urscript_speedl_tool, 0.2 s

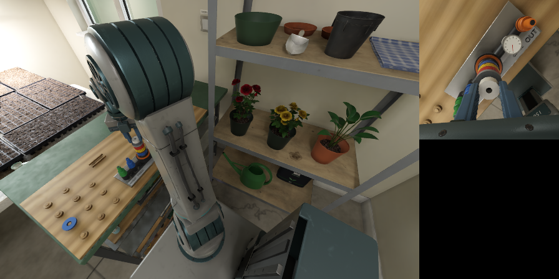R -296 462 418, 1 100 0, 97 0 25, 28. Base. Camera 1458, 0 75 67, 100 0 0

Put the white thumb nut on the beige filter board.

speedl(in_tool([0.001, 0.000, -0.010, -0.01, 0.00, -0.05]), a=5)
rq_move(255)
set_base([0.000, 0.000, 0.00])
